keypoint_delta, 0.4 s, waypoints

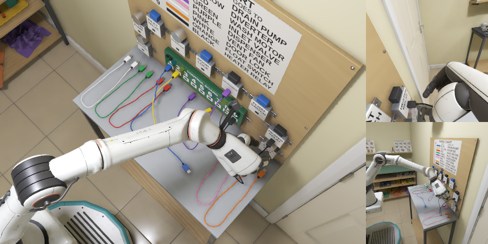R 230 1149 383, 50 76 41, 52 12 -85, 10, tips 15 45 176, 24 90 179, 9 63 92, -14 60 81, -32 59 73. Base. Camera 1368, -1 92 38, 100 1 0

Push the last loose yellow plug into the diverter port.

R408485476494501503504497498t505496501i497502499m500499508r500497512l501497509 B500500500
